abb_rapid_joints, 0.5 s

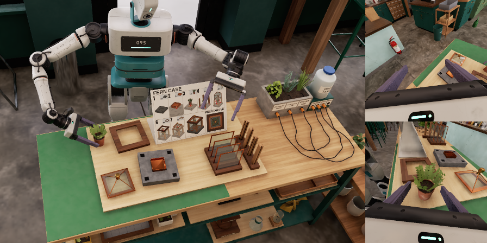R joints 54 63 -76 79 -39 60 -97, 477 -228 66, 9 84 -54, 99 -10 0, 100. L joints 83 48 -37 77 -100 83 -8, 655 310 439, 68 -40 -61, -50 -87 0, 128. Torso joints 401. Base. Camera 1706 -90 1600, -65 15 -75, 11 99 11
T_ROB_R: MoveAbsJ [54.5,62.8,-76.3,79.5,-38.9,60.1,-96.7], vmax, fine, tool0;
T_ROB_R: g_MoveTo 100.2;
T_ROB_L: MoveAbsJ [82.9,48.5,-37.2,77.5,-100.4,82.8,-8.0], vmax, fine, tool0;
T_ROB_L: g_MoveTo 128.0;
Set_torso [401.4];
Set_base [0.0,0.0,0.0];

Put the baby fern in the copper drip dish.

T_ROB_R: MoveAbsJ [55.3,61.5,-78.8,79.9,-38.5,57.6,-96.9], vmax, fine, tool0;
T_ROB_R: g_MoveTo 60.2;
